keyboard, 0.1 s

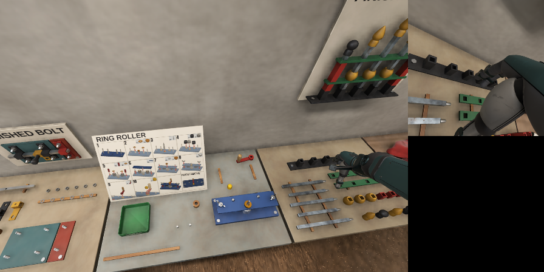R 511 610 345, 10 99 -4, 42 0 91, 96, tips 15 -12 123, 24 106 124, 6 103 126. Base. Head 66 49. Camera 773, 0 76 66, 100 0 0

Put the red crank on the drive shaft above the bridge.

> a5 f1 x5 thumb 0 9 0 index 0 -6 1 middle 0 -6 0
